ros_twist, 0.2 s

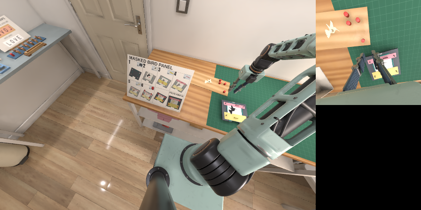R 566 -185 924, -1 1 -100, 6 -100 -1, 25. Base. Head 20 62. Camera -19 157 1514, 44 16 -88, 34 -94 0

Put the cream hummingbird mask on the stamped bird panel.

twist: {linear: {x: 0.161, y: 0.203, z: -0.001}, angular: {x: 0.01, y: -0.02, z: -0.13}}
gripper: {position: 0.025}
cmd_vel: {linear: {x: 0.000, y: 0.000}, angular: {z: 0.00}}
head: {pan: 0.00, tilt: 0.00}
